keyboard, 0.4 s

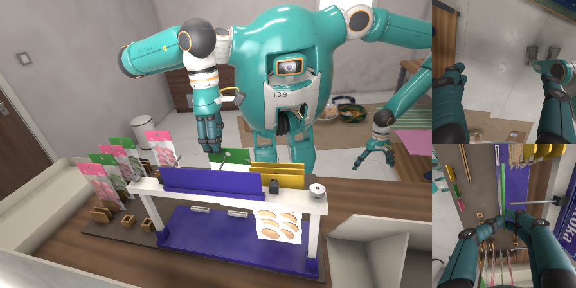R -49 273 438, -2 100 -8, -29 -8 -95, 0, tips 0 -8 145, 12 8 146, -12 7 146. L 590 709 785, 0 100 0, -100 0 2, 126, tips 0 75 145, 12 -74 147, -12 -74 147. Base. Camera 1298, -9 52 85, 98 18 0

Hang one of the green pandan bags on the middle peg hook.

R> a8 s16 q1 j1
